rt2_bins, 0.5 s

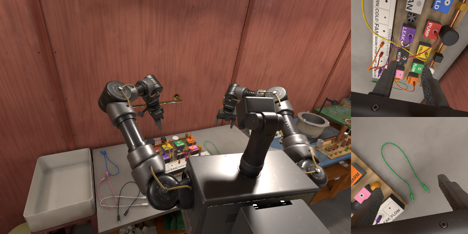R 679 -236 225, 16 -4 -99, -25 -97 0, 90. L 600 213 300, 8 -23 -97, 95 30 0, 40. Camera -329 333 922, 84 -19 -51, -18 -98 7

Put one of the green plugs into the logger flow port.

0 136 130 60 125 120 151 46 128 128 128 128 128 128 162
